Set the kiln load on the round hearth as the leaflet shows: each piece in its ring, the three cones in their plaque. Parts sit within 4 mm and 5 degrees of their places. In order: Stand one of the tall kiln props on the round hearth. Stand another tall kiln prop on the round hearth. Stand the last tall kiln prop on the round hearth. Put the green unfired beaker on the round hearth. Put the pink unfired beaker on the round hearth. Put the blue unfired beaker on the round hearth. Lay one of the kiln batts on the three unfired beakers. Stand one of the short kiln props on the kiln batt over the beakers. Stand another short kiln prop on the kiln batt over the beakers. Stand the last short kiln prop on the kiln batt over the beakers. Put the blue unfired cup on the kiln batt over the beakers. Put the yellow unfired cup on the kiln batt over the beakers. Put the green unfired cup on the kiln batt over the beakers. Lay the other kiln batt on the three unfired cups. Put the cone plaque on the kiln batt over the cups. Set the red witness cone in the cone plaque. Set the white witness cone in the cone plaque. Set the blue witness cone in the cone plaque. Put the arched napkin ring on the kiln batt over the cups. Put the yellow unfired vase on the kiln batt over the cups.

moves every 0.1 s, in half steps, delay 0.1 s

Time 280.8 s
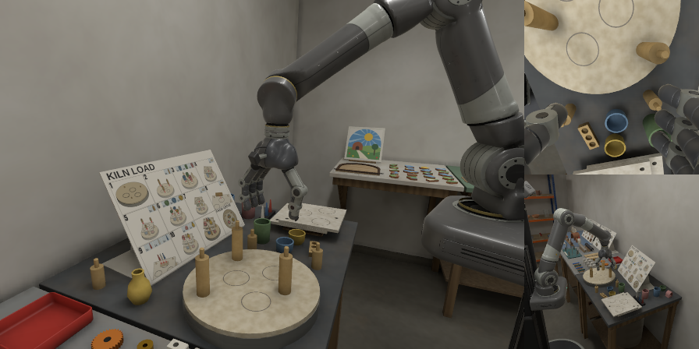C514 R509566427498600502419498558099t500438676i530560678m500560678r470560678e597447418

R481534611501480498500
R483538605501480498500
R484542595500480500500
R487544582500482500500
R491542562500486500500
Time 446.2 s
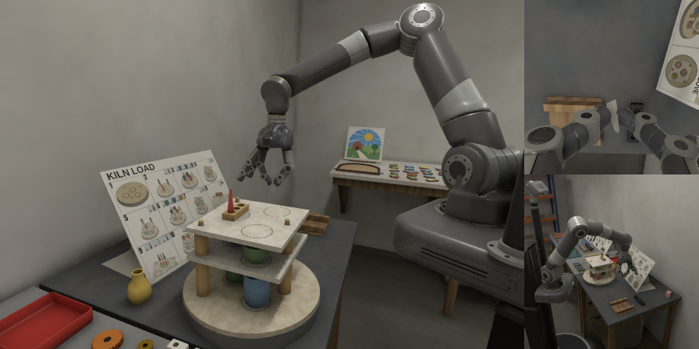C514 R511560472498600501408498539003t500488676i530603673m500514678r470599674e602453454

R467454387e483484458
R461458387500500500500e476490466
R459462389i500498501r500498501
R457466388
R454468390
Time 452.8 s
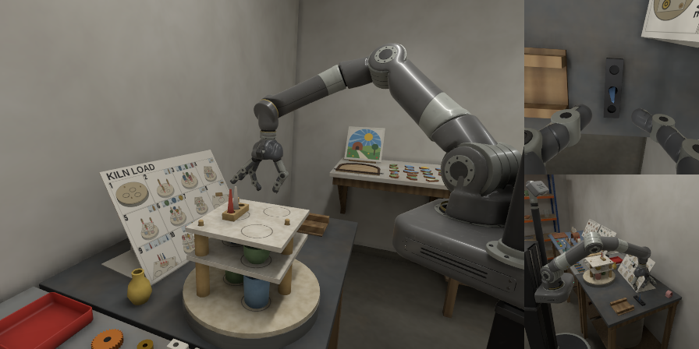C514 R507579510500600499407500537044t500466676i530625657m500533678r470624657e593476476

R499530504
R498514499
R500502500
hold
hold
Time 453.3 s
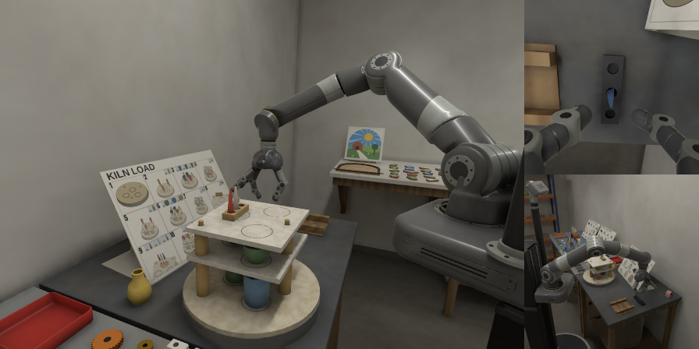C514 R507587512500600500407500537044t500466676i530625657m500533678r470624657e592479479

R500514500t500505500m500496500
R501530498m500495500
R501544498500502500500t500506500m500495500
R501548498t500505500m500495500
R500540500t500505500m500495500
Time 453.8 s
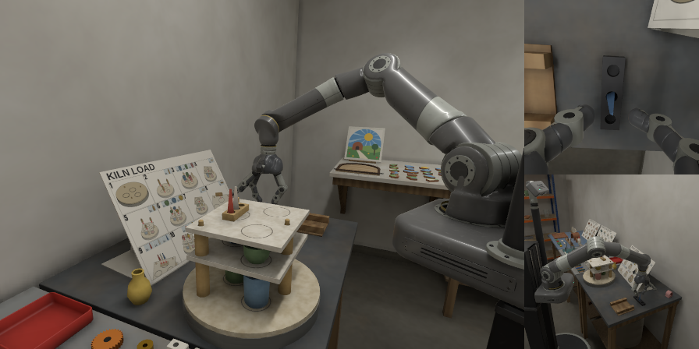C514 R507592512500600500408500538036t500470676i530625657m500529678r470624657e591481480

R500526500t500505500m500495500
R500512500t500505500m500495500
Rt500505500m500495500
R500500500t500505500m500495500
Rt500505500m500495500
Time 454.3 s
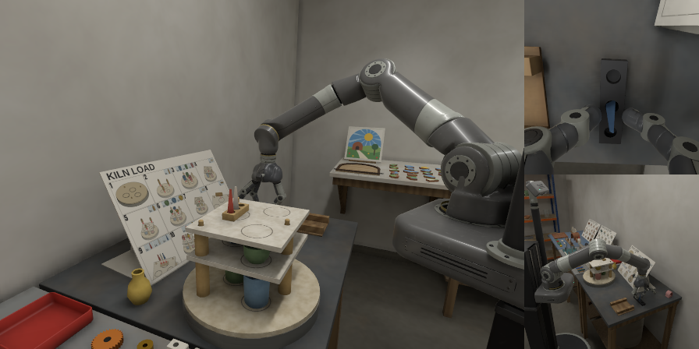C514 R507599512500600500408500538022t500477676i530625657m500522678r470624657e590484481

Rt500505500m500495500
Rt500505500m500495500
Rt500505500m500495500
Rt500505500m500495500
Rt500505500m500495500
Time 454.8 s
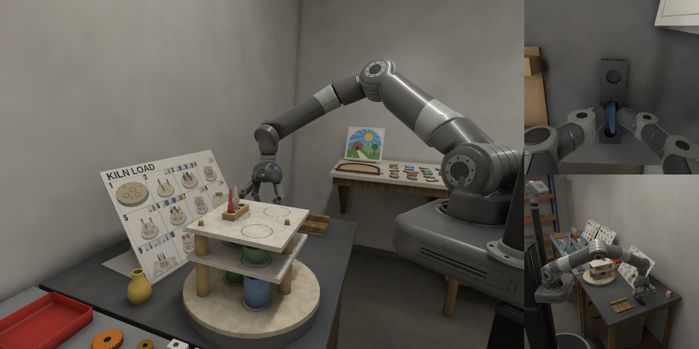C514 R507599512500600500408500538008t500484676i530625657m500514678r470624657e590484481

Rt500502499m500497499
Rt500504498i500496504m500493497r500495504
Ri500493506m500492496r500493506
Rt500506498i500493506m500491497r500493506
Ri500492506r500492506
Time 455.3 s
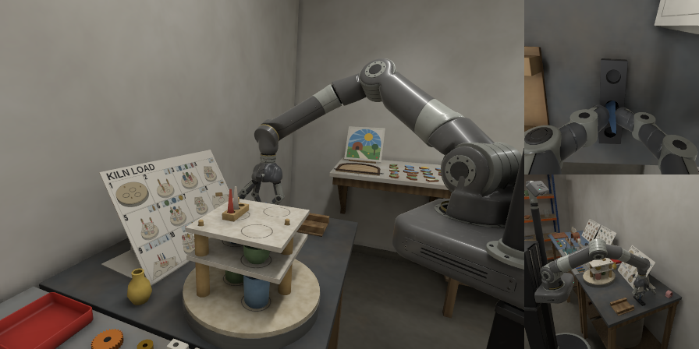C514 R507599512500600500408500538004t500485676i530622660m500513678r470621660e590484481

R500498500t500507497i500492506m500490496r500492506
R500490500t500507497i500492506m500489495r500492506
R501480498i500492505r500492505
R501466498t500507497i500492505r500492505
R500452494i500493504r500493504e509480490
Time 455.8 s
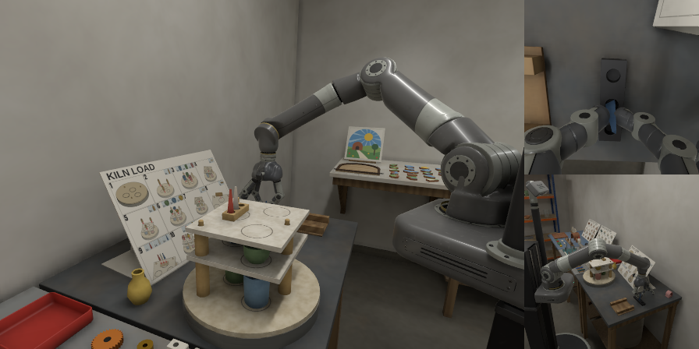C514 R507597511500600500408500538003t500486676i530610669m500512678r470610669e590483481

R496430478i500493504r500493504e512464479
R493412457e512450466
R490406433i500495503r500495502e512444456
R488412418e510444451
R485420406i500497501r500497501e506448448
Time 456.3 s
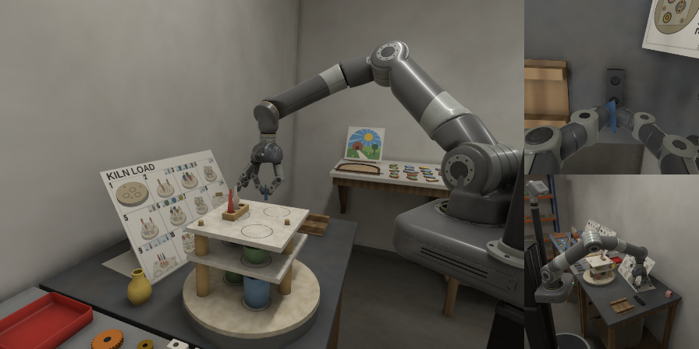C514 R506577502499600501408499538003t500486676i530600674m500512678r470600674e594471473

R483428398500500500500i500499500r500496502e504452447
R484436394
R485440390i500497501
R483446389
R482450387
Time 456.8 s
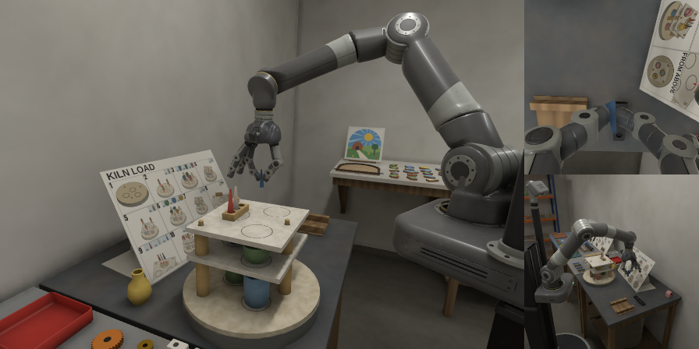C514 R502557474499600502408498538003t500486676i530598675m500512678r470595676e595458458

R482454385
R483458383e492482460
R483464383
R481466383498500501500
R482470381
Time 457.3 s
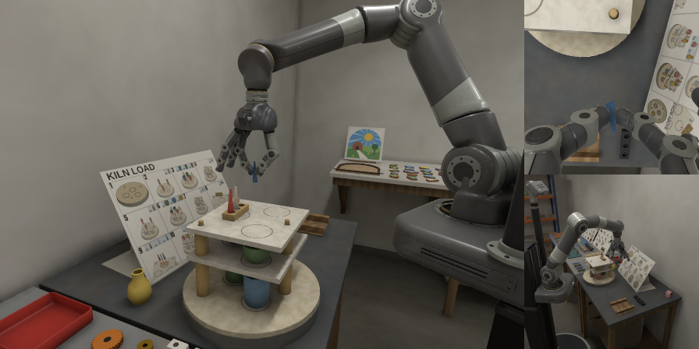C514 R497545442499600502408498538003t500486676i530595676m500512678r470594677e593451445

R483476381
R483486389
R484496402e470506481
R489510422499500502500e474508491
R491520443
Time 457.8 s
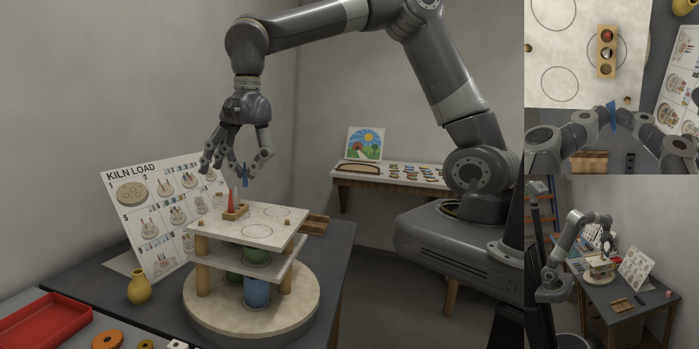C514 R492539411499600501408498539003t500486676i530595676m500512678r470594677e587450435

R497524468
R499524489
R500516500
hold
hold
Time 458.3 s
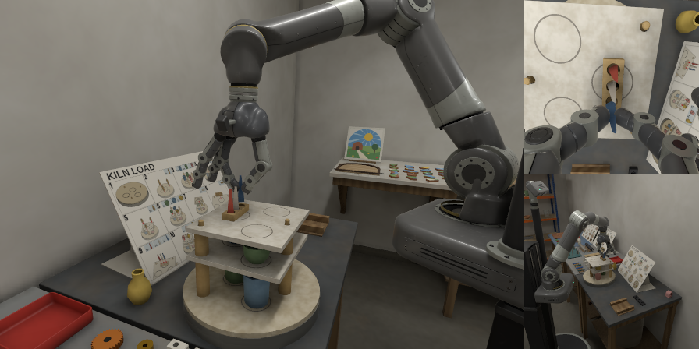C514 R491545403498600501408497539003t500486676i530595676m500512678r470594677e582452435

hold
R502500501501500502500
R502502501503502505500
R502504501
R502508501
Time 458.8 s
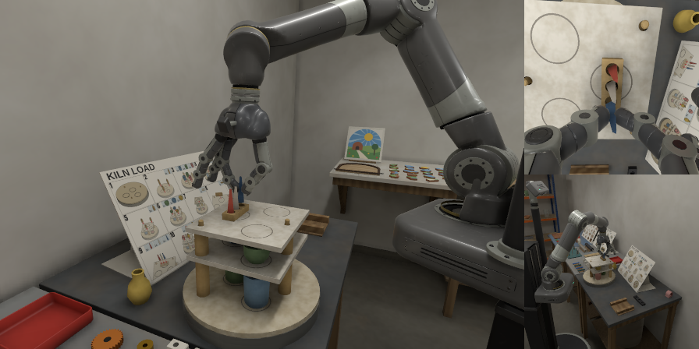C514 R491546403496600502408495539003t500486676i530595676m500512678r470594677e583451434

R500512500
R500512500
R500510500
R500510500
R500508500
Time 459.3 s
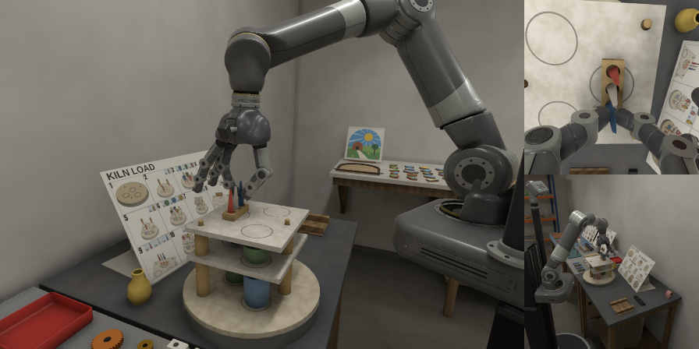C514 R491549403496600502408495539003t500486676i530595676m500512678r470594677e583451435

hold
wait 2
Rt500503499m500494498
R500500500502498501500t500501500m500499500
R502500501502500501500t500498500m500501500
R502498501500504500500t500497500m500503500
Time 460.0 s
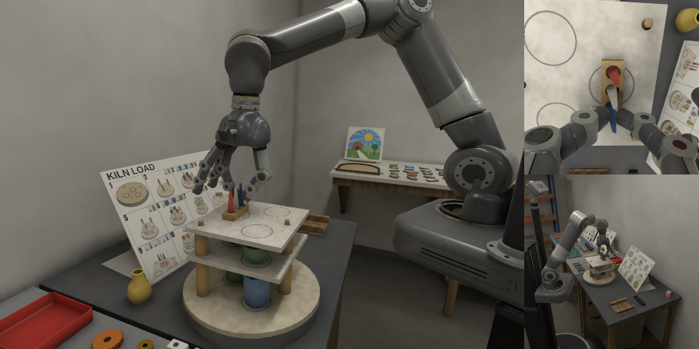C514 R491549403495600503408495539005t500486676i530595676m500513679r470594677e583452435

R499498502500502500500t500496499m500504499
R499496502t500492500i500508496m500508500r500509496
R500486500500498500500t500491500i500519490m500508500r500517491
R501472498i500520488r500519489
R501456498i500516489r500515490
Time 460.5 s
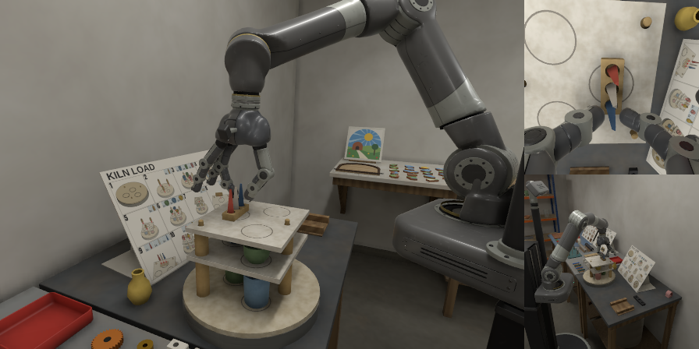C514 R491548403495600503408495539019t500478676i530603673m500521678r470602673e583451434

R500444500i500510492r500513490
R502444501i500510492r500511491
R502452501e509494496
R500466500
R500478500r500502498
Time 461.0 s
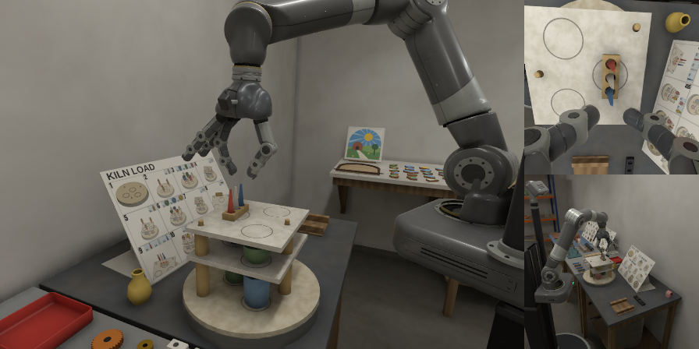C514 R491534403495600503408494539026t500474676i530623659m500523678r470622659e587448431

R500488500i500501499
hold
hold
hold
B504500504
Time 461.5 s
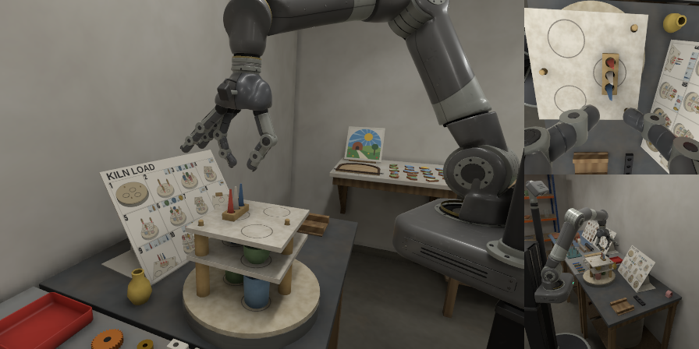C514 R491531403495600503408495539026t500474676i530625657m500523678r470624657e587448431

B517500515
B532501530
R495504505 B543502541
R496502499 B547502544
B544502540
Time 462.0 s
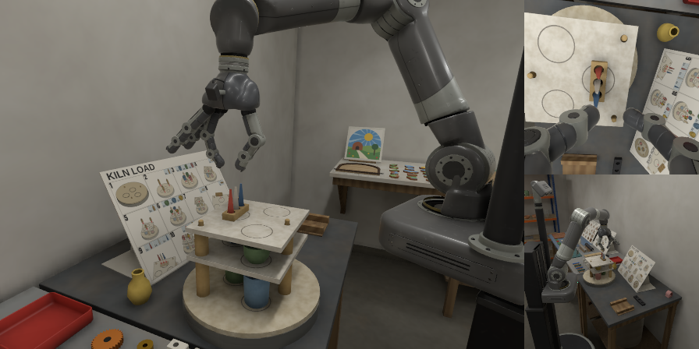C514 R483531401495600503405494532026t500474676i530625657m500523678r470624657e577448437

B532501529
B516500514
R506498500
hold
hold
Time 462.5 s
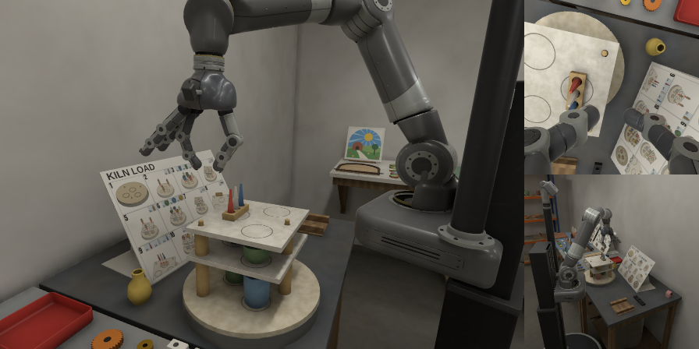C514 R474531398495600502403495523026t500474676i530625657m500523678r470624657e564448442

hold
R499488512500504500500t500494500m500506500
R499476525500510500500t500486500m500515500
R498474543498524499500t500478500m500522500
R493476560498540499500t500473500m500526500
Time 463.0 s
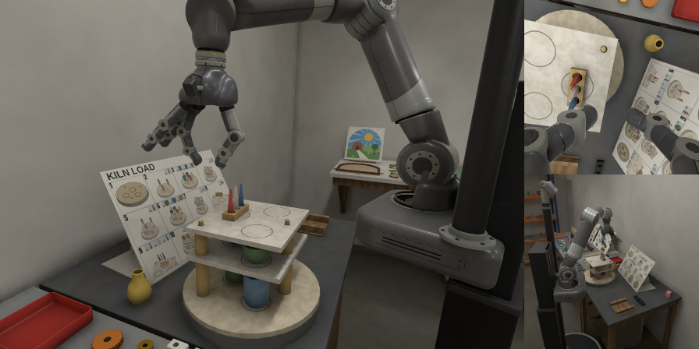C514 R474529401495600503404494526036t500470676i530625657m500529678r470624657e565448442

R489478582498550501500t500477500m500522500
R487480598496556501500m500514499
R484482608496558501500
R481484611498558501500
R477488612498558501500m500501500e494510527
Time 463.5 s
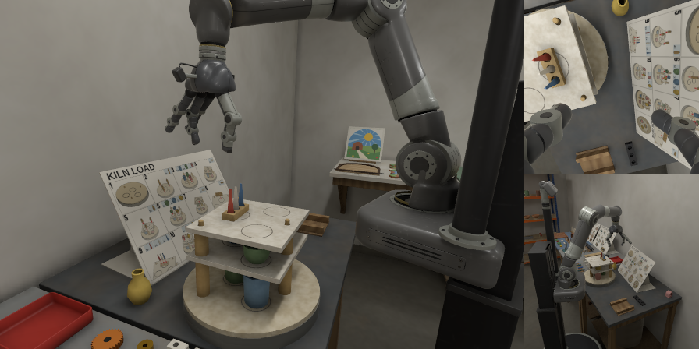C514 R471523424495600501427496568092t500442676i530625657m500557678r470624657e570446444

R474492613498556501500e485514533
R470496614499556502500e481518532
R469498610499558502500
R468500607499558504500
R466502607501556504500
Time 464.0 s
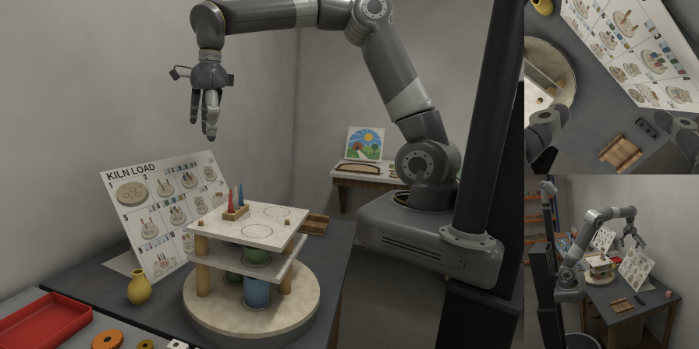C514 R463521455495600502475497597094t500441676i530625657m500558678r470624657e566450452

R466506605501556504500
R466510600501558504500
R468514599501558504500
R469518597503556505500
R472522594503556505500e460544532
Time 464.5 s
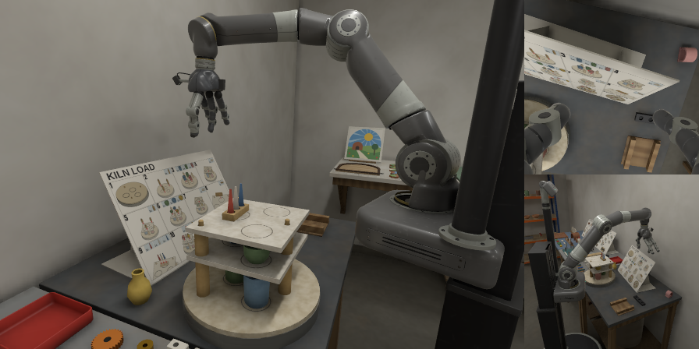C514 R454523484493600504530498595094t500441676i530625657m500558678r470624657e555459460

R474526592503556505500
R480532594503558503500
R483538591503558503500
R487546590503556503500
R494552590503556503500
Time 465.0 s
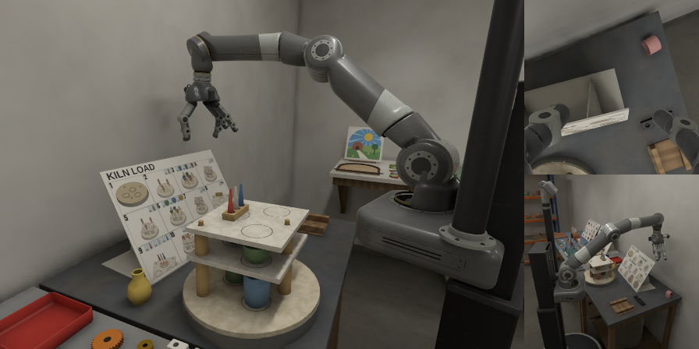C514 R447531510494599510577498564094t500441676i530625657m500558678r470624657e543474468

R498562589505556504500
R503572584505556504500
R510582582505556504500
R516592577506554502500
R517602567504548501500
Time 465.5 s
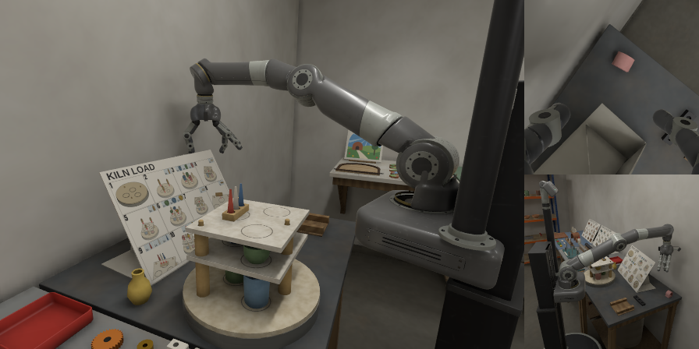C514 R448549534499599514599499515094t500441676i530625657m500558678r470624657e534491476

R514608554504542501500
R511604541504534501500
R509596527504522501500e504534524
R506582516502512501500e507524519
R504564509e507518512
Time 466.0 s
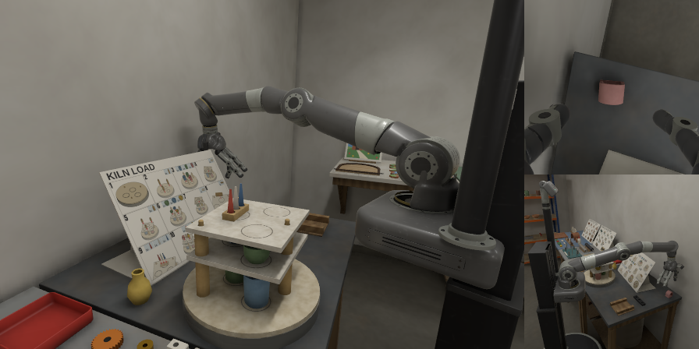C514 R452578548505599516597499478094t500441676i530625657m500558678r470624657e532506483

R501546502e504512507
R500532500
R500516500
R500506500
hold
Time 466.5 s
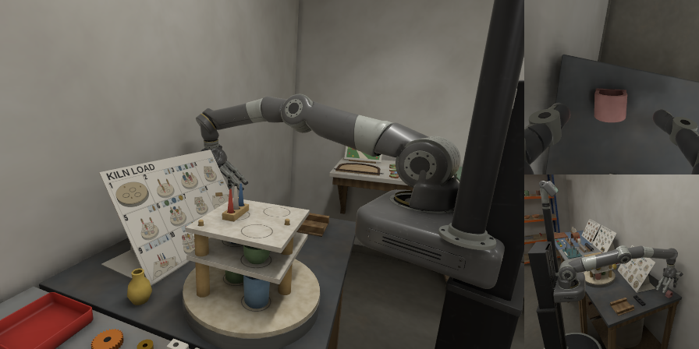C514 R452590549505599516597499476094t500441676i530625657m500558678r470624657e532510485

hold
R500514500t500508500m500491500
R501530498t500512500m500488500
R501544498502500501500m500488500
R500548500t500510500m500488500
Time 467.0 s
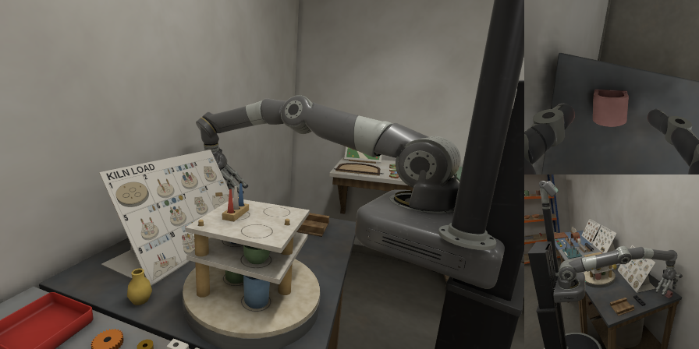C514 R452595549505599517597500476078t500448676i530625657m500549678r470624657e532511485

R502540499t500511499m500488500
R500528500t500512500m500488500
R500512500t500512500m500488500
R500504500t500512500m500494500
Rt500505500m500495500
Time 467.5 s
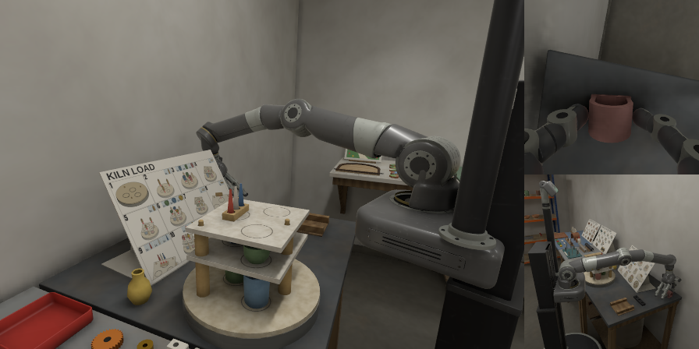C514 R452603549504598517597500476047t500463676i530625657m500533678r470624657e532514486

Rt500501499m500497499
Rt500503499i500496503m500490498r500496503
Rt500507498i500493506m500486496r500493506
Rt500508498i500493506r500492506
Rt500510498i500492506m500487497r500492506
R500496500i500492506m500487497r500492506
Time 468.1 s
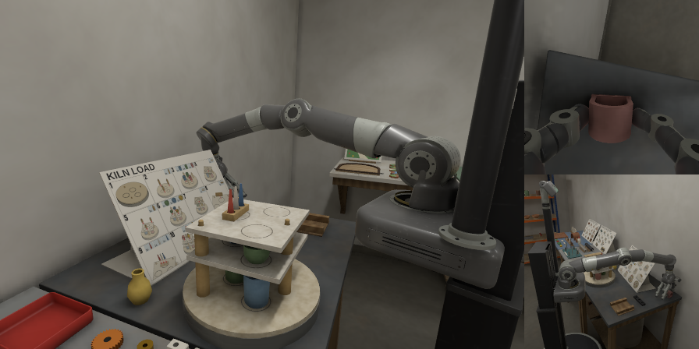C514 R453603549504598517597500476043t500464676i530618662m500531678r470617663e532514486

R500482500i500492506r500492505
R502462499t500509498i500492505r500492505
R510436493500498500500i500492505r500492505
R521416485500496500500i500492505r500493504
R536412477500490500500i500492505r500493504
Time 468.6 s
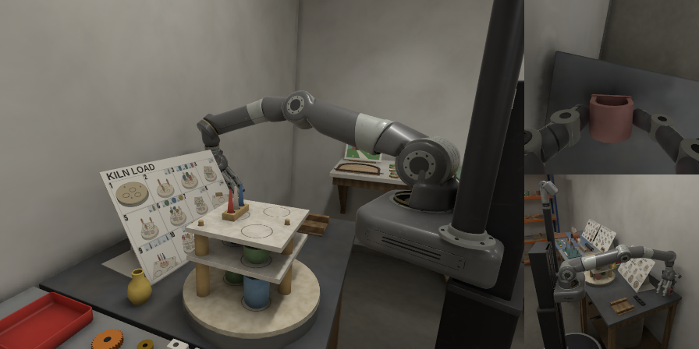C514 R454592547504598518597500477043t500465676i530606671m500531678r470606670e533507485

R547420467498484499500i500493504r500493504
R554428457498480499500e567398490
R561430446498478499500r500494503e576396482
R570434436499478498500e579398470
R573438425499478498500e580404460
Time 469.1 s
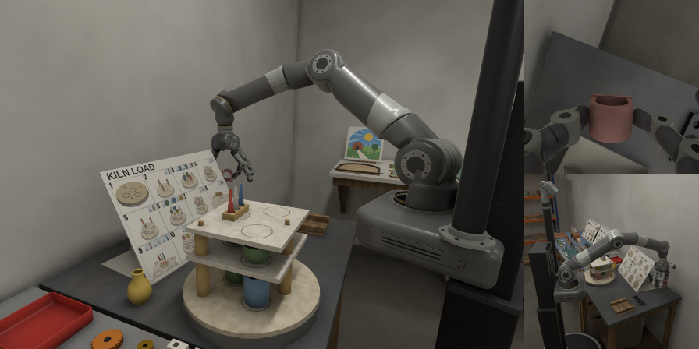C514 R468571536500598518600501494043t500465676i530598675m500531678r470597675e550478482

R574444415499476498500e581410450
R572448408499476498500e579418441
R568452405499476498500
R564458399497476497500
R556462395496476499500
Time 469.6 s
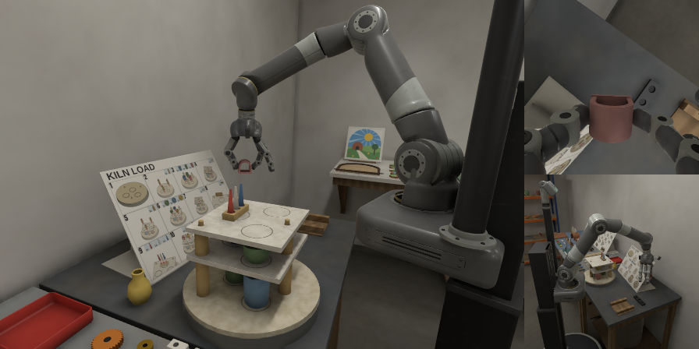C514 R488557512497598519598500517043t500465676i530598675m500531678r470595676e573453466

R552466390498476499500
R548468387499476498500
R541470383497476497500
R533474383497476497500
R527476381499476498500
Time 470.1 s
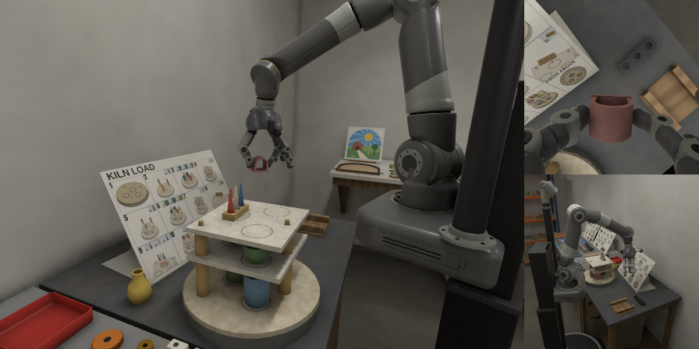C514 R501548481493598517592500539043t500465676i530598675m500531678r470595676e589440439

R522478377498476499500
R519480374498476499500
R513482373499476498500
R507484373497476497500e536508431
R504488374496476499500e535510443
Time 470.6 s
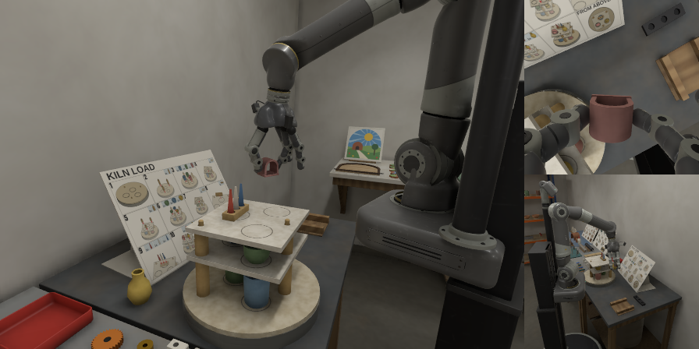C514 R507543447490598516581499559043t500465676i530598675m500531678r470595676e601439412

R500490373498476499500
R494490372498476499500
R490492373498474499500
R486496371496472499500
R484500371496472499500e480488550
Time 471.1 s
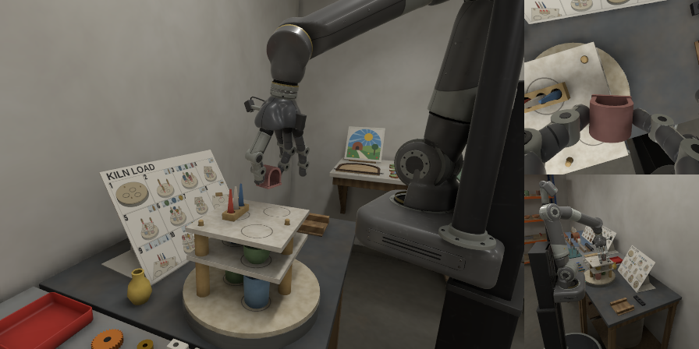C514 R507542413487598514565498576043t500465676i530598675m500531678r470595676e609441401

R481504376498472499500e457486573
R481510391498472499500e439490570
R481514403498474501500
R484520423498478501500e424502562
R487526449498484501500e433506548
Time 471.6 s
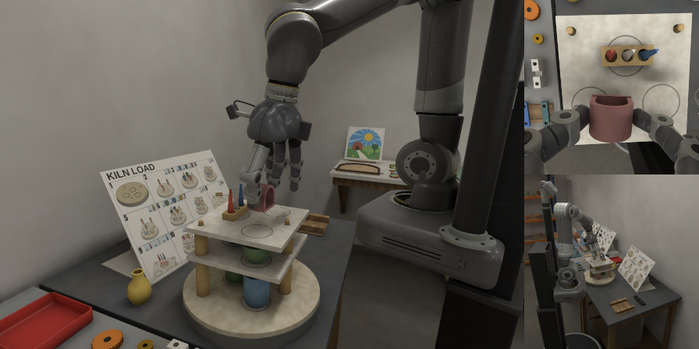C514 R502544383484598510544497590043t500465676i530598675m500531678r470595676e596438417

R493528473498490499500e455506527
R498524491e475504514
R501514498e492502506
R500502500498500501500e502500501
hold
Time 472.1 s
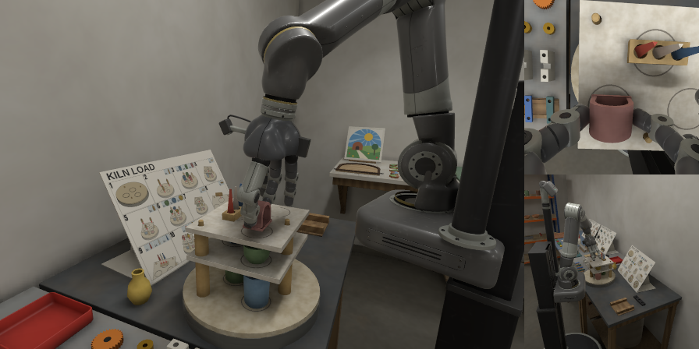C514 R501550378484598509538498592043t500465676i530598675m500531678r470595676e584440425

hold
R500504500
R500508500
R500510500
R500512500
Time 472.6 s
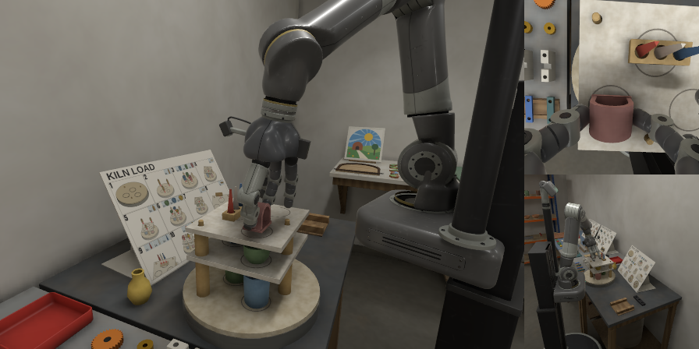C514 R501551378484598508538499592043t500465676i530598675m500531678r470595676e583440425

R500510500
R499508502
hold
hold
hold
R500500500500498500500t500504499i500499500m500493498
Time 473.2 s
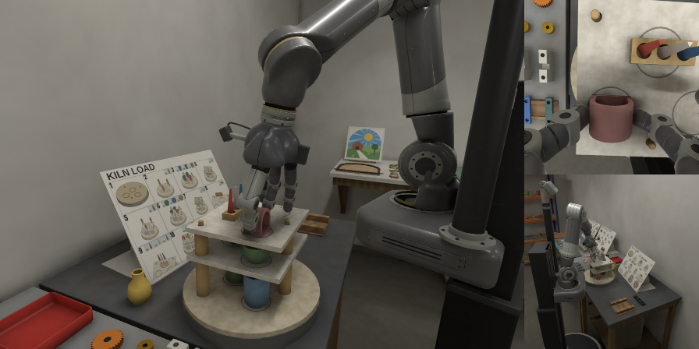C514 R501553378484598508538499592043t500465676i530598675m500531678r470595676e582440426

Rt500499500i500501500m500499500
R500500500500500500500t500498500i500501500m500501500
R500500500500504500500t500497500m500503500
R500498500500502500500t500496500i500499500m500504500
R500496500t500492500i500507496m500508500r500508496
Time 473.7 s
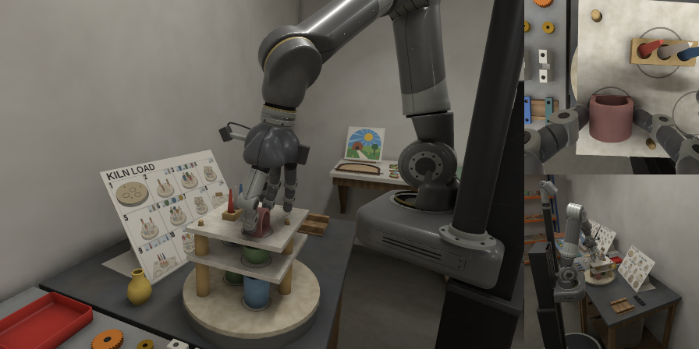C514 R501553378484598508539499592047t500463676i530599675m500533678r470595676e581440426

R502482501t500489500i500513492m500512500r500519490
R500466500t500491500i500516490r500520488
R498440499i500514491r500518488
R491420502i500512491r500512490
R469422506499502498500i500509492r500509493
